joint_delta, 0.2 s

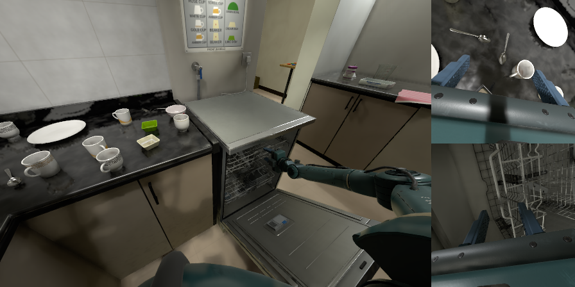R joints 53 57 -90 64 98 19 74, 632 -441 695, 94 8 -32, -31 -10 -94, 52. L joints 89 80 -61 118 59 -102 80, 447 461 1043, 52 45 -72, 75 -64 15, 110. Torso joints 283. Base. Head -14 37. Camera 114 -21 1225, 78 -19 -60, -24 -97 0

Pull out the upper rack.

R514462497441460470548500 B500500500 E501500
